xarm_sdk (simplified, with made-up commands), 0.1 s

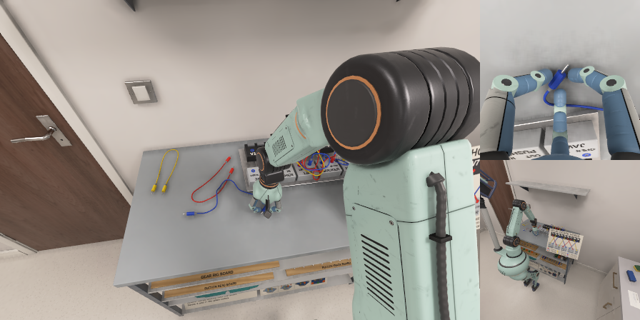R 414 78 874, 1 1 -100, 66 75 1, 24, tips 0 -20 146, 18 10 146, -17 10 146. Base. Camera 51 202 1523, 67 -7 -73, -10 -99 0
arm.set_servo_cartesian([414.5, 78.3, 874.3, 179.3, 0.1, 138.6])
arm.set_gripper_position(145)
arm.move_thumb(0.0, -19.7, 146.0)
arm.move_index(18.0, 10.0, 146.3)
arm.move_middle(-17.4, 10.2, 146.2)
base.move(0.0, 0.0, 0.0)

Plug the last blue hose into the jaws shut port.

arm.set_servo_cartesian([414.6, 78.1, 871.1, 179.3, 0.1, 138.6])
arm.set_gripper_position(160)
arm.move_thumb(0.0, -22.7, 148.0)
arm.move_index(17.0, 11.0, 147.3)
arm.move_middle(-17.6, 10.8, 146.4)
